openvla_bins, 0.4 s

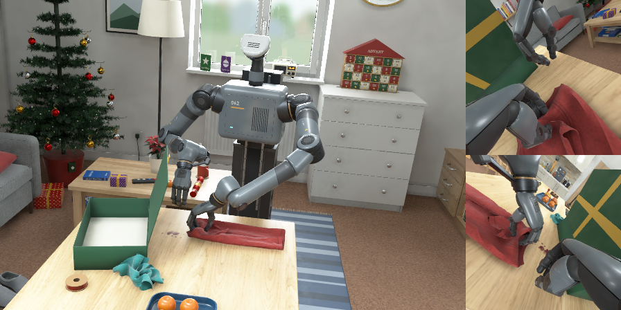R -202 194 1929, -7 94 34, -17 32 -93, 5, tips 17 36 124, 24 58 125, 6 58 125, -14 58 121. L -121 287 1848, -3 94 35, 99 9 -13, 21, tips 17 -31 121, 25 -66 123, 6 -70 124, -14 -68 121. Base. Camera 917, 7 -94 -34

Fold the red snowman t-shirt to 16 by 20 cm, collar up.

128 128 128 128 128 128 13 128 128 128 128 128 128 128 128 128 128 128 128 128 129 128 128 128 128 31 128 126 128 128 130 128 128 130 128 128 131 128 128 128 128
